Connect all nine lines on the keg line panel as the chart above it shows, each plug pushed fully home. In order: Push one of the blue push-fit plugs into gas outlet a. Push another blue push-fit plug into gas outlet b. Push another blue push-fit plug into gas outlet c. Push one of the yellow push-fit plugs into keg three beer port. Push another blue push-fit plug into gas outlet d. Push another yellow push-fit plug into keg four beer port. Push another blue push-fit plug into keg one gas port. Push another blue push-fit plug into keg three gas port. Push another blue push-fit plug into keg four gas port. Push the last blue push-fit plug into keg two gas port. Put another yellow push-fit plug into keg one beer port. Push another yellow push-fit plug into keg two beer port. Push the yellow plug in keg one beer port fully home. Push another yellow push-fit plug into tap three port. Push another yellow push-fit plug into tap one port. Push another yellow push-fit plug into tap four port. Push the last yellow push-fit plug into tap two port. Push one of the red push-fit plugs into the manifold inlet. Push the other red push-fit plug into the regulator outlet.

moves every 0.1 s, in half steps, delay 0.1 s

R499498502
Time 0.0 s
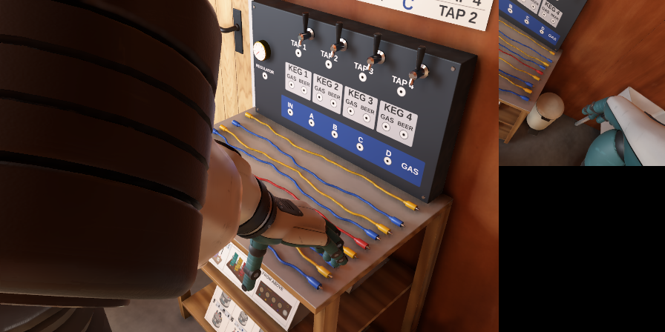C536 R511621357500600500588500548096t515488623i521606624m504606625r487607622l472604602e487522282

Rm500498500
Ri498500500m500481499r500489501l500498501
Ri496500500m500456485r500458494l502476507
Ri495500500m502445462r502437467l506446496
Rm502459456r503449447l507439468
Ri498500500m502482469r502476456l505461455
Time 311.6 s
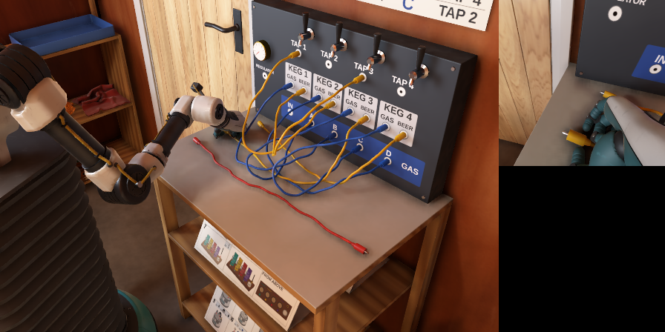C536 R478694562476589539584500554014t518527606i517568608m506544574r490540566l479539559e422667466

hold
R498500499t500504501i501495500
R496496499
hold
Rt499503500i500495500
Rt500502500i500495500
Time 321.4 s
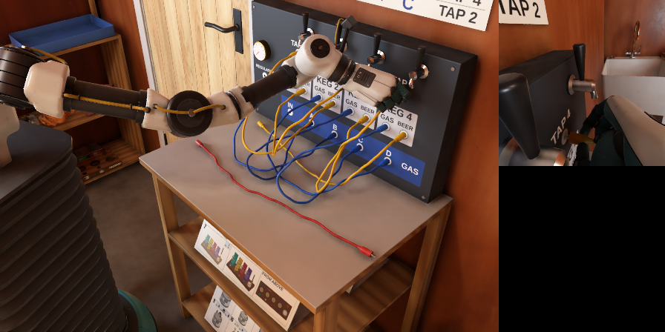C536 R583630488562572531559483421001t515535606i518557608m507545562r490543556l478542551e464622467

R498486520484506490500
R499490517479504485500t507525483i506474480
R500490515481502487500
R500492515494502495500
R502492514510502505500
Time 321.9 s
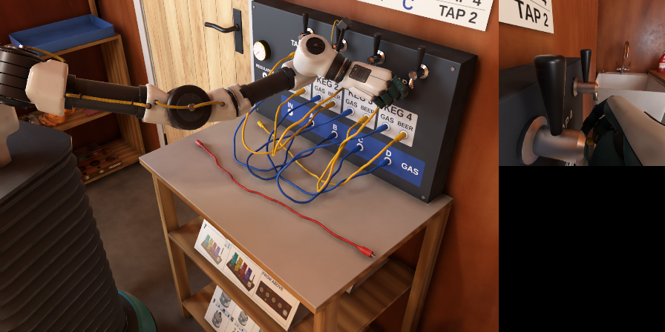C536 R583629488568571517552468421001t514535606i518558609m507545562r490543556l478542551e463621473

R503492516519502513500
R505492517519502515500
R506492519512502511500
R506494521
R501494516501500502500
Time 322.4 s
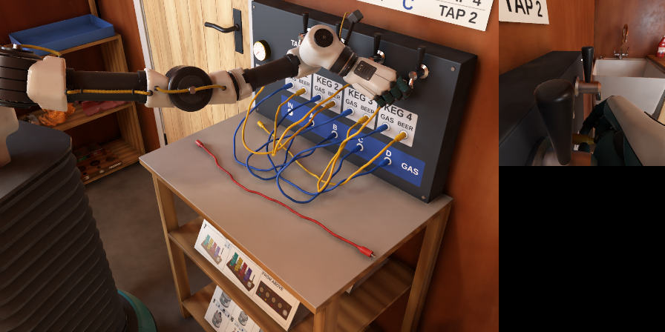C536 R584629489562576522552482416001t512536606i518558609m507545562r490543556l478542551e464611480

hold
hold
hold
R499494502505494494500
R490494501506488492500
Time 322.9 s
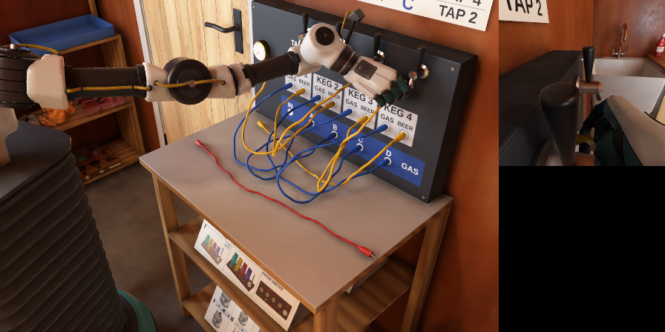C536 R584629490561576522551483416001t512536605i518558609m507545562r490543556l478542551e464609481

R487496500502488493500
R486494502501492498500
hold
R489490503
hold
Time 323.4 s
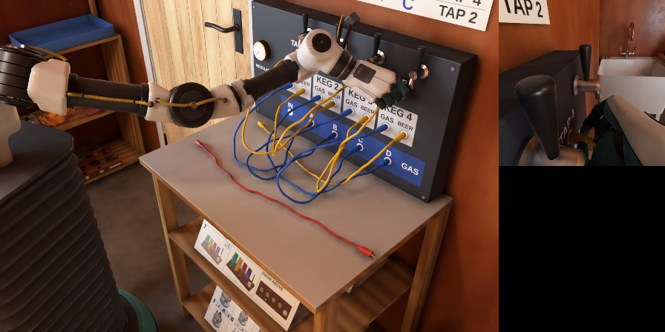C536 R584630489562573527556483419001t515536606i518558609m507545562r490543556l478542551e464619472

hold
R493490504
R495490506t504518488i504481485m500499503r500499502l500499501
R495488506t503504497i501496494m500499506r500498507l501499502
R492486502499498498500t502492501i499508498m500498508r500498506l501498507
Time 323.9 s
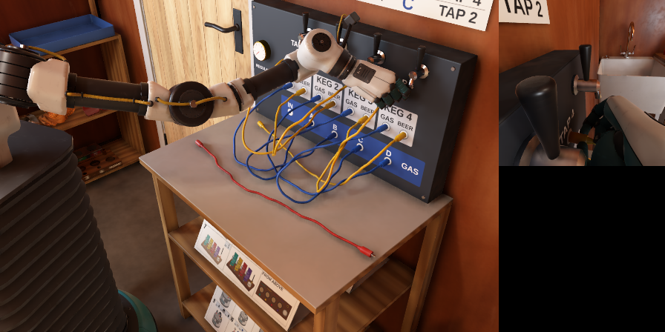C536 R584630489562574527556483419001t515536606i518558609m507545564r490542557l478541552e464619473

R480482489491500492500t502490502i499510499m500500506
R462480472481500487500t501489503i499509500m499500506r500500503
R448478459474500483500t500496500r500500502l500499502
R438472462476498482500i500501500r500500502
R424464498487498491500i500499500m500500501r500500502l500500501
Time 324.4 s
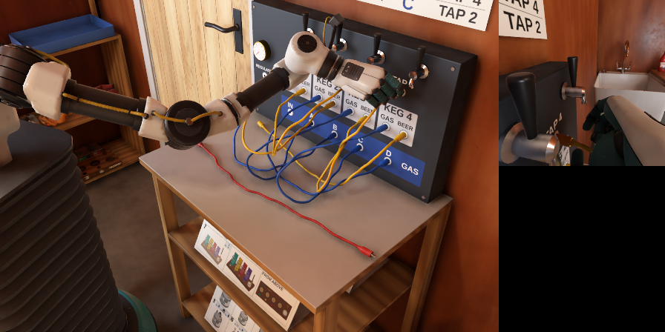C536 R576625484570570517553466423016t517526607i517569608m506544574r490540564l479539559e462628456

R411458537501496502500i500498500r500500502l500500501
R405466573507490510500
R403480588507484515500
R403492594503480516500
R403494594501478516500
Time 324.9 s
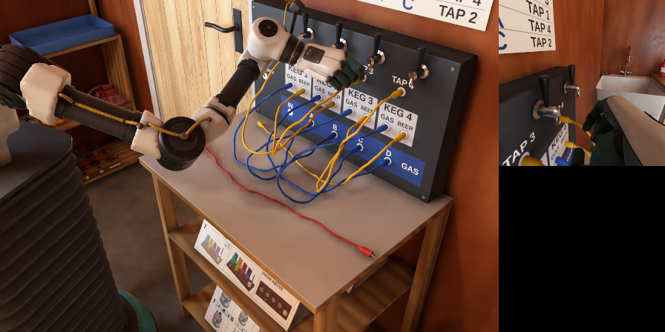C536 R553620499563573525562470428015t517526607i517568608m506544574r490540566l478539560e460633454

R404496596500476515500
R404496596500476515500
R404496596500476515500
R404496596500476515500
R403496594498476513500
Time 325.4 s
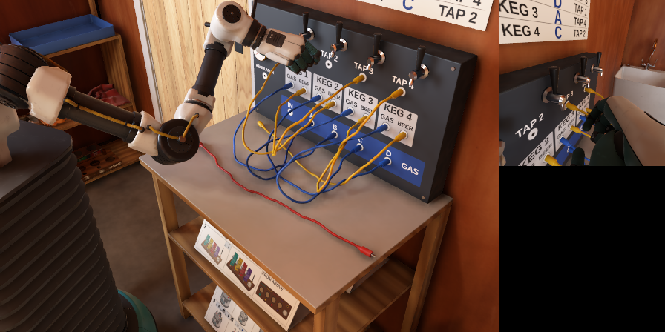C536 R529620523548580535578479442015t517526607i517568608m506544574r490540566l478539560e452642472

R403496594498476513500
R403496594498476513500
R405498595496476514500
R407508595494474514500
R413522593492470515500
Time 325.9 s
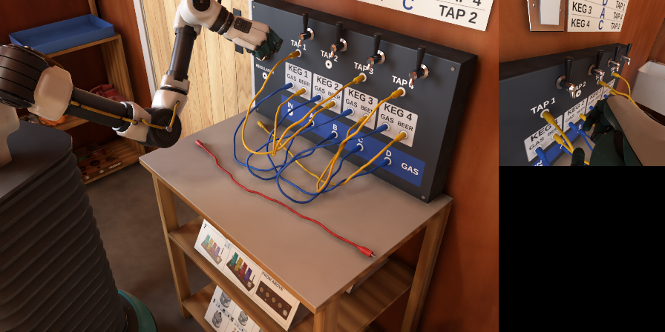C536 R508620544533585540589486457015t517526607i517568608m506544574r490540566l478539560e440645492

R428554586490466516500
R449582574488464514500
R474608558485464513500
R490622545482464510500
R502626535483464507500
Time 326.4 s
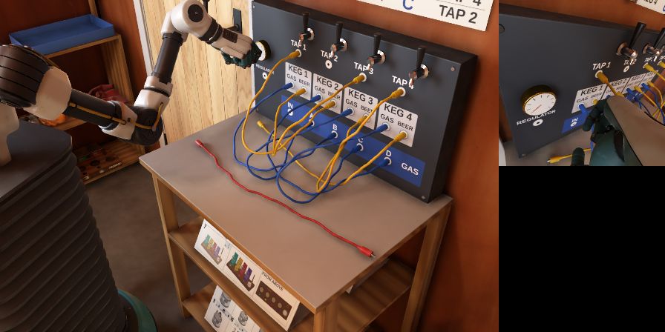C536 R494639563511592537599494486015t517526607i517568608m506544574r490540566l478539560e427649502

R505628532483464507500
R507630529483464505500
R511628524482464503500
R530612503486462502500
R552592478492460500500
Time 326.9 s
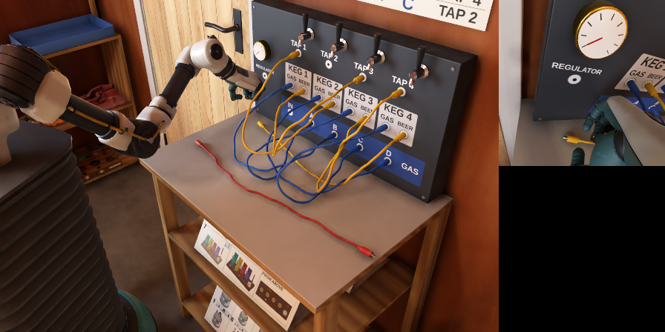C536 R496674570495598522598500521015t517526607i517568608m506544574r490540566l478539560e426654495

R561560461498466499500
R551532462499474498500
R530510474
R511498488
hold
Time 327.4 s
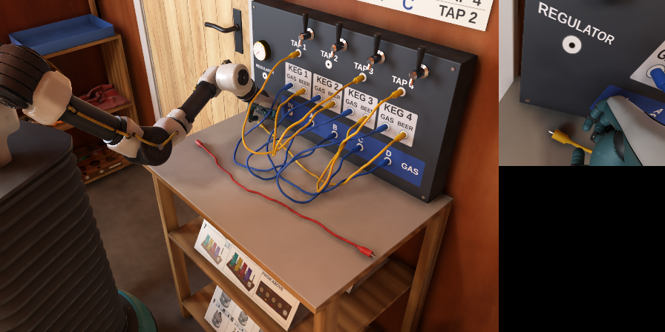C536 R506683563492598519592500538015t517526607i517568608m506544574r490540566l479539560e434654486

hold
hold
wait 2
R501498498
hold
hold
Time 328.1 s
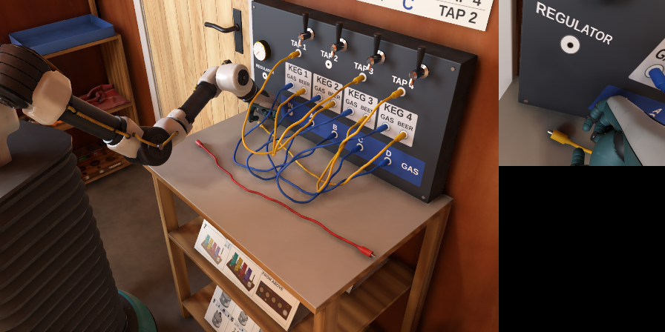C536 R506683563492598519592500538015t517526607i517568608m506544574r490540566l479539560e434654486

hold
R497508509510498505500
R495524518519496509500
R492540521526494511500
R489546520526494511500
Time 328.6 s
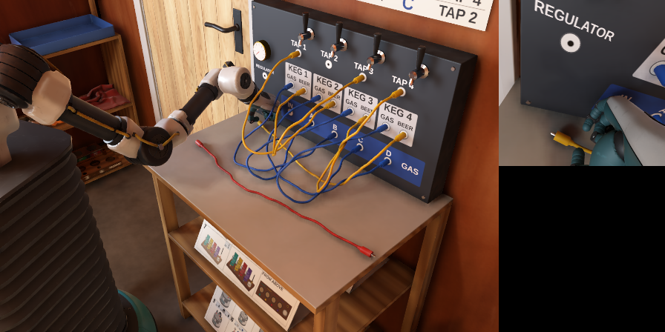C536 R506687565488596526592500540015t517526607i517568608m506544574r490540566l479539560e434654485

R489542512517492507500
R491532505509492503500
R494516500
R495506497
hold
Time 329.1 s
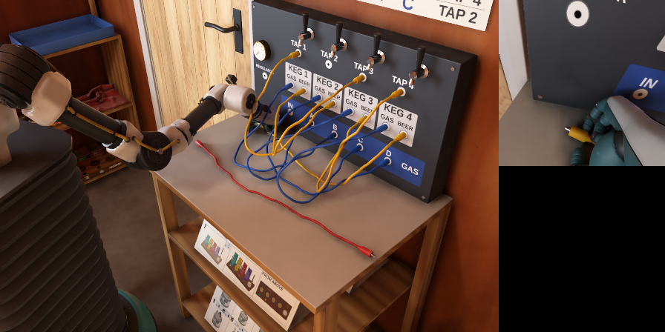C536 R505694568483592535590500544014t518526606i517567608m506544574r490540566l479539560e434655483

hold
Rt499500500
hold
R496500499t500504500i501495500
R496498499
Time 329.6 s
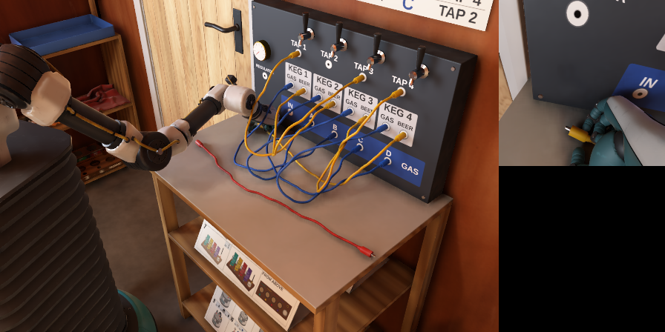C536 R505695568483592535590500544014t518527606i517567608m506544574r490540566l479539560e434655483

R496496499t500504500
Ri500495500
Rt499502500i500495500
Rt499498500i500495500
Rt500497500i501495500
